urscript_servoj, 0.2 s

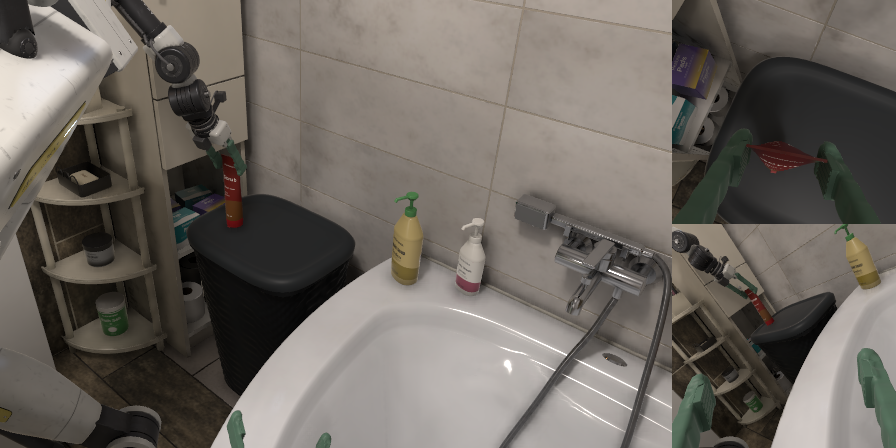R joints 57 46 -62 94 -29 39 -135, 431 -80 163, -1 100 -7, 93 -2 -37, 124. L joints 64 113 -81 121 -23 -32 -30, 296 744 205, 27 42 -87, 84 -55 -1, 56. Torso joints 319. Camera 451 -680 892, 8 85 -52, 100 -7 3
servoj([0.9971, 0.8006, -1.0780, 1.6382, -0.5060, 0.6786, -2.3552]) # right
rq_move(0) # right
servoj([1.1134, 1.9702, -1.4204, 2.1167, -0.3949, -0.5522, -0.5240]) # left
rq_move(139) # left
set_torso([0.319])

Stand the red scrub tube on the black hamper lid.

rq_move(69) # left
